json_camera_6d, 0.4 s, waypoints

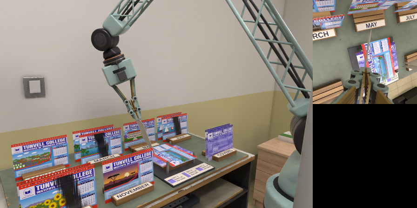R -87 48 983, 33 90 29, 90 -40 20, 0. Camera 498, 2 -98 -20
{"arm": {"position": [-0.087, 0.048, 0.983], "rotation": [-0.295, -0.193, 0.936, 0.896, -0.396, 0.201], "gripper": 0.000}}

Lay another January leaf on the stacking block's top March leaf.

{"arm": {"position": [0.030, 0.054, 1.015], "rotation": [-0.590, -0.173, 0.789, 0.728, -0.537, 0.426], "gripper": 0.000}}
